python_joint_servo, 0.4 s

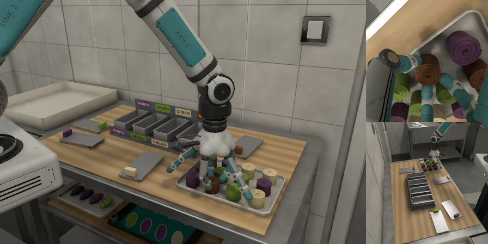R joints 28 33 111 0 37 -40, 495 -222 46, 0 0 -100, 98 21 0, 36, tips 0 -26 147, 112 -36 129, 15 21 147, -15 21 147, -111 -36 131. Torso joints 713. Base. Camera -31 -641 492, 65 65 -39, 70 -71 -2
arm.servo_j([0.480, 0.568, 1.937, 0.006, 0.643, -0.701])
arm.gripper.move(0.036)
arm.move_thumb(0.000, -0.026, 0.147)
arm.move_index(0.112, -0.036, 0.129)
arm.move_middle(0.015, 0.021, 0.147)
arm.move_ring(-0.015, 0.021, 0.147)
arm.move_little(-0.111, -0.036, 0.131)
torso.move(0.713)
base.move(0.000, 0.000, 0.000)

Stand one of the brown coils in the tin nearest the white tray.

arm.servo_j([0.480, 0.568, 1.938, 0.006, 0.642, -0.701])
arm.gripper.move(0.019)
arm.move_thumb(0.000, -0.020, 0.145)
arm.move_index(0.106, -0.034, 0.135)
arm.move_middle(0.012, 0.017, 0.144)
arm.move_ring(-0.013, 0.017, 0.145)
arm.move_little(-0.106, -0.035, 0.135)
